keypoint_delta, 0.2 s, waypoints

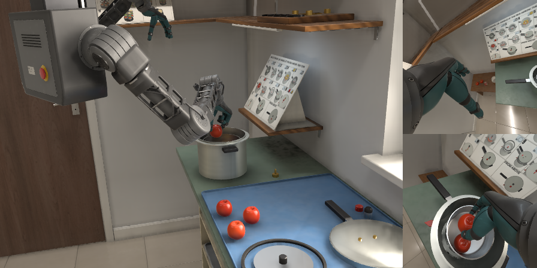R 36 498 1617, -27 96 4, 75 18 63, 29, tips 15 15 124, 15 74 125, 6 44 63, -10 42 56. L -194 125 1858, 0 100 0, -74 0 -67, 96, tips 15 12 123, 21 -106 124, 4 -106 125, -13 -107 122. Base. Camera 687, -2 31 95, 100 6 0

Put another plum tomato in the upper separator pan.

R495518507512503508488497489t500511499i501489498m500500500r500500500 L500500500500500500500500500 B500500500
